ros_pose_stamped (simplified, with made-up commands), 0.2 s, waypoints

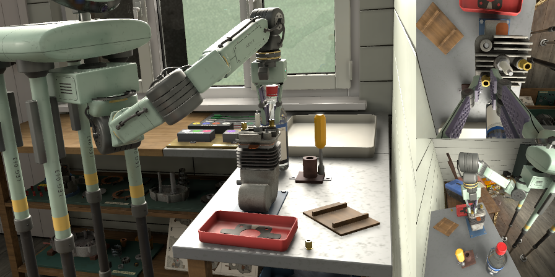R 561 255 234, 0 0 -100, -92 -40 0, 16. Base. Camera 1313 -813 536, -65 71 -26, 75 66 -8
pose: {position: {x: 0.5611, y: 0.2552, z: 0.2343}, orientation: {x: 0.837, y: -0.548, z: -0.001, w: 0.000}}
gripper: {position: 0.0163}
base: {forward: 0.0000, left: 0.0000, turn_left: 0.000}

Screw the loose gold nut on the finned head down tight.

pose: {position: {x: 0.5602, y: 0.2546, z: 0.2345}, orientation: {x: 0.835, y: -0.550, z: -0.001, w: 0.000}}
gripper: {position: 0.0000}
base: {forward: -0.0001, left: 0.0000, turn_left: 0.000}
